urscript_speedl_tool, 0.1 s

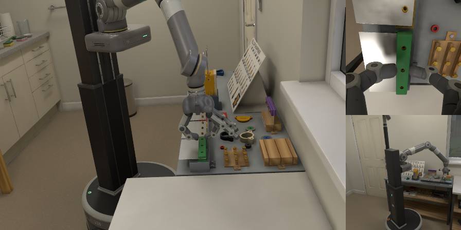R 48 606 1176, 4 100 -2, 100 -4 -9, 19, tips 0 -23 158, 30 124 157, 0 20 160, -30 124 157. Base. Camera 1457, -4 39 92, 100 10 0

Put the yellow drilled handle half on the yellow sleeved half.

speedl(in_tool([0.159, 0.013, -0.141, 0.00, 0.00, 0.00]), a=5)
rq_move(239)
set_thumb([0.000, -0.011, 0.001])
set_index([0.000, 0.000, 0.000])
set_middle([0.000, 0.000, 0.000])
set_ring([0.000, 0.000, 0.000])
set_base([0.000, 0.000, 0.00])
